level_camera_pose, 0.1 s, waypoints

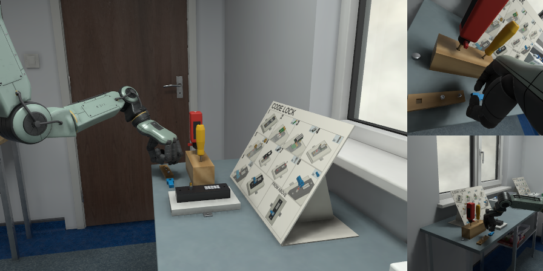R -134 346 996, 2 100 -1, 94 -2 -33, 4, tips 22 40 129, 24 73 131, 8 52 90, -13 48 80. Base. Camera 398, 0 24 97, 100 1 0
R466587499502600499594498467004t500500500i500500500m500500500r500500500 B500500500

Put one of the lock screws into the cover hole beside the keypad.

R467590502502600499595497468003t500501499r500500499
